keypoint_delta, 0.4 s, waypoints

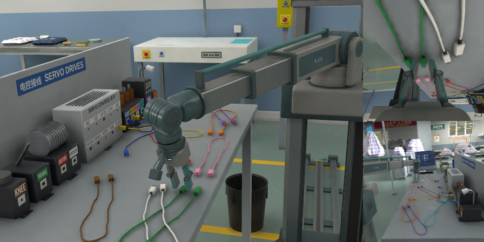R -17 507 1084, 16 93 34, -90 0 44, 26. Base. Camera 537, -1 30 96, 100 4 0

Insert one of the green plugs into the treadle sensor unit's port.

R500510500500500500500500499
